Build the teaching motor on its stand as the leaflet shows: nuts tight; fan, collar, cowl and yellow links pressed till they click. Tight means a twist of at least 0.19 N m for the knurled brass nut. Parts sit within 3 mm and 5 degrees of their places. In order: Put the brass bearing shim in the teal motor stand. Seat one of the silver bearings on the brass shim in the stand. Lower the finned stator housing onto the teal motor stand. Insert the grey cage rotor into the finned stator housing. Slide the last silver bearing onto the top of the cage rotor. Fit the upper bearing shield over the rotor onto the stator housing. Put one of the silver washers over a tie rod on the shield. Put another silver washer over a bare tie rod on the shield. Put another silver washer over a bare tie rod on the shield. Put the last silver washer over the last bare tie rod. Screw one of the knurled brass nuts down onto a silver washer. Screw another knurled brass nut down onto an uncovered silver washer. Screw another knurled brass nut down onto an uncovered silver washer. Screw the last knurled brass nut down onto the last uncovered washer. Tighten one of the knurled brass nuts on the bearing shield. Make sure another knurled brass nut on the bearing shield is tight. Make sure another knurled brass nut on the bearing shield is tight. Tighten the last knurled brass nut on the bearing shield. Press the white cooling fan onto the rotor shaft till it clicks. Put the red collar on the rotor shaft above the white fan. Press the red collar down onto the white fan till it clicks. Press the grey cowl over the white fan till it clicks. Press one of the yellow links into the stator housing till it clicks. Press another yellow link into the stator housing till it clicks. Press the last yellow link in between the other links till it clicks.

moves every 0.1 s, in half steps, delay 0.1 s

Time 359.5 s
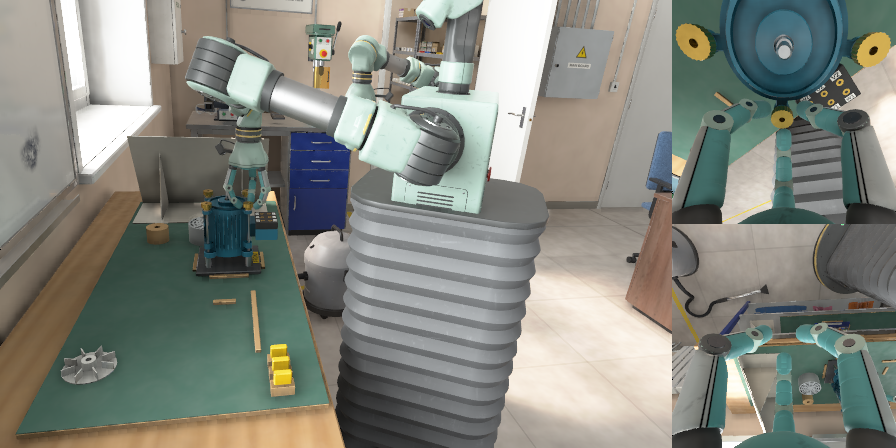C521 R522566617500600499464499407031t500477647i520512646m480512647e586527638 L454595522500600500502500600032t500524647i521488647m479488647e454515455

hold
L499498497
hold
hold
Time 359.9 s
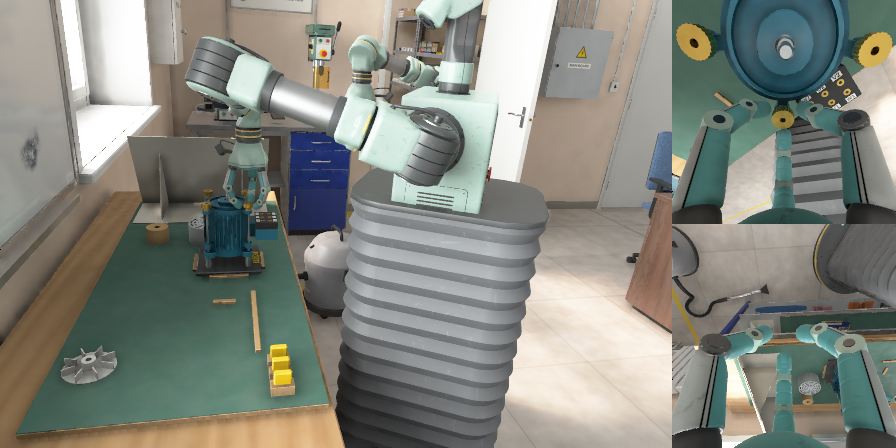C521 R522566617500600499464499407031t500477647i520512646m480512647e586527638 L453595522500600500502500600032t500524647i521488647m479488647e454515455

hold
Lt500499500i499501500
Lt500495500i495503500m504503500
hold
Lt500495500i495503500m505503500
